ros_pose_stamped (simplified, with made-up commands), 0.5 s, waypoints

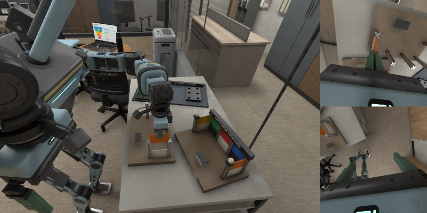R 378 -353 394, 0 1 -100, 0 -100 -1, 110. L 539 -53 181, 0 0 -100, -17 98 0, 3. Base. Camera 577 -501 699, -6 77 -63, 100 9 1
right_pose: {position: {x: 0.3777, y: -0.3534, z: 0.3940}, orientation: {x: -1.000, y: 0.000, z: -0.002, w: 0.004}}
right_gripper: {position: 0.1100}
left_pose: {position: {x: 0.5392, y: -0.0533, z: 0.1811}, orientation: {x: 0.088, y: -0.996, z: 0.000, w: 0.002}}
left_gripper: {position: 0.0028}
base: {forward: 0.0000, left: 0.0000, turn_left: 0.000}

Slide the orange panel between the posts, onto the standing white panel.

left_pose: {position: {x: 0.5391, y: -0.0534, z: 0.1361}, orientation: {x: 0.088, y: -0.996, z: 0.000, w: 0.002}}
left_gripper: {position: 0.0000}
